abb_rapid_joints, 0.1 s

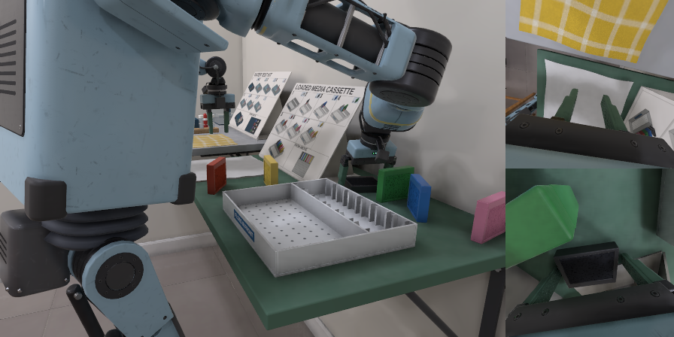R joints 74 34 -86 70 -100 57 -21, 561 -203 17, 17 26 -95, -83 56 1, 110. L joints 80 50 -80 90 -102 84 -75, 490 311 114, 0 -1 -100, 91 -42 0, 44. Torso joints 509. Base. Camera -276 -643 308, 67 69 -27, 71 -70 -1
T_ROB_R: MoveAbsJ [74.3,34.1,-85.6,70.4,-99.9,57.0,-20.6], vmax, fine, tool0;
T_ROB_R: g_MoveTo 110.0;
T_ROB_L: MoveAbsJ [80.0,49.8,-80.2,90.4,-102.3,84.5,-74.7], vmax, fine, tool0;
T_ROB_L: g_MoveTo 43.6;
Set_torso [509.1];
Set_base [0.0,0.0,0.0];

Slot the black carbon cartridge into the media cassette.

T_ROB_R: MoveAbsJ [74.3,34.1,-85.6,70.4,-99.9,57.0,-20.5], vmax, fine, tool0;
T_ROB_R: g_MoveTo 70.0;
